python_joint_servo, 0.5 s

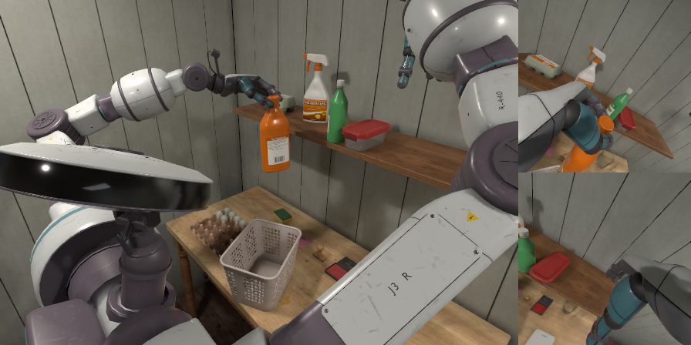R joints 136 18 -72 65 78 -101 45, 765 -25 1632, 0 0 -100, 100 0 0, 119, tips 21 -14 152, 30 130 154, 6 130 155. L joints 17 105 21 110 114 -37 71, 645 371 1524, 34 -82 -46, -92 -38 0, 31, tips 20 -32 153, 29 -82 154, 5 -83 155. Torso joints 529. Camera -15 -409 1781, 54 71 -45, 79 -62 -3
right.servo_j([2.381, 0.315, -1.265, 1.129, 1.359, -1.771, 0.778])
right.gripper.move(0.119)
right.move_thumb(0.021, -0.014, 0.152)
right.move_index(0.030, 0.130, 0.154)
right.move_middle(0.006, 0.130, 0.155)
left.servo_j([0.302, 1.827, 0.372, 1.925, 1.996, -0.648, 1.241])
left.gripper.move(0.031)
left.move_thumb(0.020, -0.032, 0.153)
left.move_index(0.029, -0.082, 0.154)
left.move_middle(0.005, -0.083, 0.155)
torso.move(0.529)

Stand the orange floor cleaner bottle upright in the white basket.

right.servo_j([2.379, 0.317, -1.264, 1.132, 1.360, -1.772, 0.779])
left.servo_j([0.278, 1.520, 0.395, 1.982, 2.191, -0.854, 0.790])
left.gripper.move(0.016)
left.move_thumb(0.025, -0.060, 0.144)
left.move_index(0.029, -0.066, 0.149)
left.move_middle(0.006, -0.071, 0.150)
